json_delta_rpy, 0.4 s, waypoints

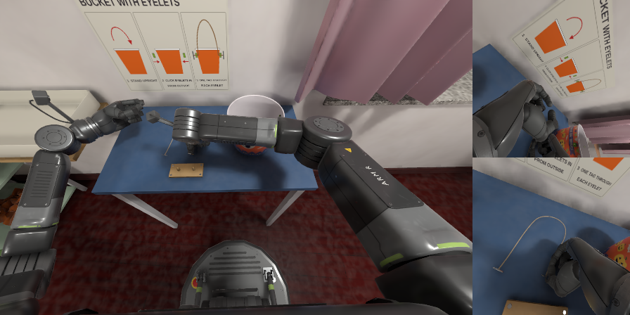R 511 146 1, -13 26 -96, 95 -23 -19, 0, tips 18 41 106, 19 52 107, 7 45 65, -10 42 58, -22 41 53. L 570 269 155, 19 -98 7, -94 -16 32, 0, tips 17 -36 106, 18 -59 108, 6 -43 74, -10 -40 66, -22 -39 59. Base. Head -2 47. Camera 159 0 490, 54 -2 -84, -3 -100 1

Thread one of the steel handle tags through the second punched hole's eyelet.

{"right": {"position": {"x": -16.7, "y": -11.4, "z": 17.1}, "rotation": {"roll": -1.3, "pitch": -6.0, "yaw": 0.0}, "grip": 0.02, "thumb": {"thumb_x": -0.2, "thumb_y": -7.4, "thumb_z": 1.1}, "index": {"index_x": -1.4, "index_y": 7.9, "index_z": 1.1}, "middle": {"middle_x": 0.0, "middle_y": -1.3, "middle_z": 7.5}, "ring": {"ring_x": 0.0, "ring_y": -2.0, "ring_z": 7.3}, "little": {"little_x": 0.2, "little_y": -2.3, "little_z": 5.3}}, "left": {"position": {"x": -0.3, "y": 0.0, "z": 0.3}, "rotation": {"roll": 0.1, "pitch": 0.0, "yaw": 0.0}, "thumb": {"thumb_x": -0.1, "thumb_y": -0.1, "thumb_z": 0.0}, "index": {"index_x": 0.0, "index_y": 0.2, "index_z": -0.1}, "middle": {"middle_x": -0.1, "middle_y": -0.3, "middle_z": -0.2}, "ring": {"ring_x": -0.1, "ring_y": 0.0, "ring_z": 0.1}, "little": {"little_x": 0.2, "little_y": 0.0, "little_z": 0.0}}, "base": {"forward": 0.0, "left": -0.2, "turn_left": 0.0}, "head": {"pan": 0.0, "tilt": -0.1}}
